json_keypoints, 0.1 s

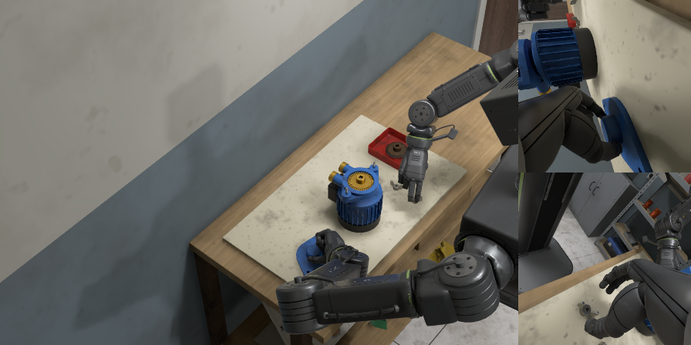R 385 -263 59, 0 0 -100, -30 95 0, 46, tips 13 10 105, 20 68 105, 5 69 105, -8 34 55, -18 33 50. L 505 23 32, 78 14 -62, -17 99 0, 21, tips 13 -16 104, 13 -62 105, 5 -37 57, -9 -34 52, -18 -33 47. Base. Camera -163 1045 1623, 43 -53 -73, -82 -58 -6
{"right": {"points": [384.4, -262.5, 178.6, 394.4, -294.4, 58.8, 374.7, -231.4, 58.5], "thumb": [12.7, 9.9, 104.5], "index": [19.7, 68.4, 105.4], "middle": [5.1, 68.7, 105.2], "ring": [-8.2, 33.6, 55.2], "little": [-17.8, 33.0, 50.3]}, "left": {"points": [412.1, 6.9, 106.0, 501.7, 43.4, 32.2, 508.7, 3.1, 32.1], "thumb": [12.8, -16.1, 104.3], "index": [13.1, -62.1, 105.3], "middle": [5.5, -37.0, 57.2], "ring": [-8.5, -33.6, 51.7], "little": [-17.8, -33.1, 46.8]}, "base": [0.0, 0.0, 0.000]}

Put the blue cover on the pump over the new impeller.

{"right": {"points": [384.5, -262.4, 178.7, 394.4, -294.3, 58.8, 374.8, -231.3, 58.6], "thumb": [12.7, 9.5, 104.5], "index": [19.7, 69.1, 105.4], "middle": [5.1, 69.3, 105.1], "ring": [-8.3, 34.0, 54.9], "little": [-17.5, 32.8, 49.7]}, "left": {"points": [412.2, 7.5, 116.3, 503.2, 36.3, 42.4, 507.5, 10.8, 42.4], "thumb": [14.7, -38.8, 98.3], "index": [15.6, -40.1, 99.1], "middle": [5.5, -37.0, 55.1], "ring": [-8.2, -33.7, 50.4], "little": [-17.1, -33.1, 46.1]}}
